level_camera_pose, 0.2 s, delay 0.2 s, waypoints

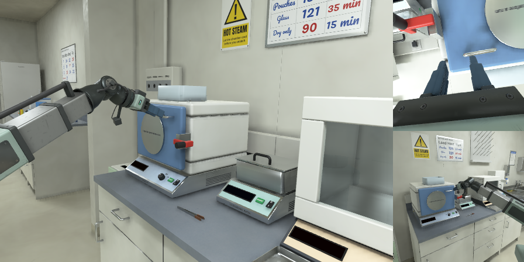R -150 85 1015, 69 41 59, -65 0 76, 41. Camera 1276, 0 15 99, 100 -2 0
R462521504569541559435500576041

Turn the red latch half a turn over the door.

R468538487572535560436500576050
